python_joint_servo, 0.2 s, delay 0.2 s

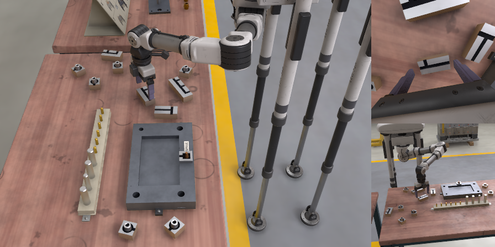R joints -77 103 95 122 -99 -78 -68, 635 117 903, 0 0 -100, -42 91 0, 98. Torso joints 633. Base. Camera 562 1334 1895, -4 -71 -70, -100 7 -1
arm.servo_j([-1.343, 1.805, 1.665, 2.121, -1.728, -1.369, -1.186])
arm.gripper.move(0.098)
torso.move(0.633)
base.move(0.000, 0.000, 0.000)

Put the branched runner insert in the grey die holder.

arm.servo_j([-1.340, 1.783, 1.697, 2.120, -1.692, -1.355, -1.188])
